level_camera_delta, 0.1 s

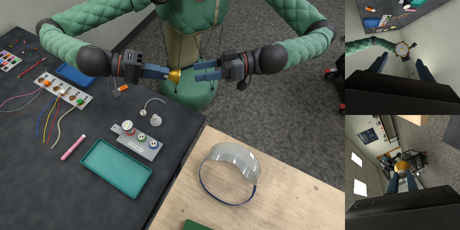R -36 443 397, 96 27 0, -27 95 16, 21. L 67 436 398, -98 18 -4, -4 -42 -91, 76. Camera 725, -2 87 49, 100 2 0

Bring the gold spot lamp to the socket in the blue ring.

R498486503503504487479 L482493504503496508500
